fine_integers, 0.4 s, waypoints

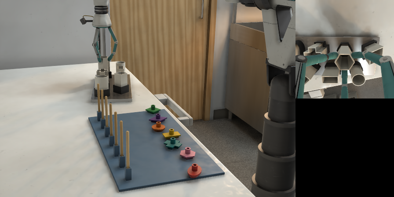R 483 -665 991, 0 0 -100, -72 -69 0, 37, tips 0 -25 199, 21 12 199, -22 13 199. Base. Camera 903 1022 1425, -33 -88 -34, -94 35 0
48271,-66467,99149,-28897,12317,-19,3705,0,-2481,19915,2093,1241,19931,-2236,1251,19923,0,0,0

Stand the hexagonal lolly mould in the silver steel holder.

48333,-66512,95858,-28905,12261,-35,2236,0,-1902,19775,1294,761,19704,-1368,795,19714,1,12,-2
